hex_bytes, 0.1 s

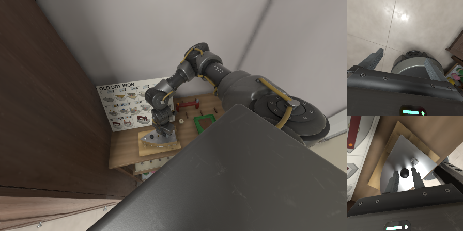R -54 649 322, 0 100 0, 86 0 -50, 33. L -277 1038 -445, 0 100 0, -32 0 95, 110. Base. Head -40 55. Camera 1526, 0 82 57, 100 0 0

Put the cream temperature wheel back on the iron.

80880A78D80080083A8D1800800800800800800000800800800800800
